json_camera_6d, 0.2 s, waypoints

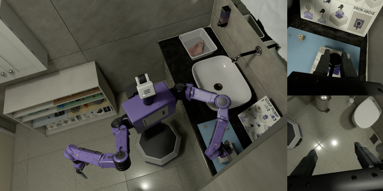R -368 502 1381, 35 74 57, -34 67 -66, 94. L 608 375 1465, 78 2 62, 37 79 -49, 28. Base. Camera 1705, -14 -47 -87
{"right": {"position": [-0.368, 0.502, 1.381], "rotation": [0.875, -0.038, -0.482, -0.335, 0.670, -0.662], "gripper": 0.094}, "left": {"position": [0.608, 0.375, 1.465], "rotation": [0.500, -0.617, -0.608, 0.370, 0.787, -0.493], "gripper": 0.028}, "base": [0.000, 0.000, 0.000]}

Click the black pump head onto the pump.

{"right": {"position": [-0.367, 0.502, 1.380], "rotation": [0.876, -0.037, -0.482, -0.335, 0.671, -0.662], "gripper": 0.094}, "left": {"position": [0.609, 0.372, 1.461], "rotation": [0.507, -0.616, -0.603, 0.372, 0.787, -0.491], "gripper": 0.000}, "base": [0.000, 0.000, 0.000]}
